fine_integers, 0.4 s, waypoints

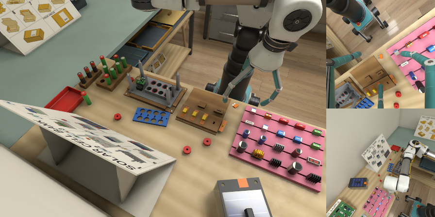R 447 60 906, -6 -13 -99, 92 37 -11, 122, tips 0 -66 199, 59 34 200, -58 34 199. Base. Camera 939 54 1409, -52 -32 -79, -45 89 -7
44683,6013,90644,17361,25830,-2303,12198,0,-6616,19941,5940,3424,19971,-5833,3385,19937,0,0,0

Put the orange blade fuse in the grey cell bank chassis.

45092,7150,90114,12270,28489,-5349,8673,0,-4641,19951,4333,2498,19975,-4096,2408,19941,-58,-41,0
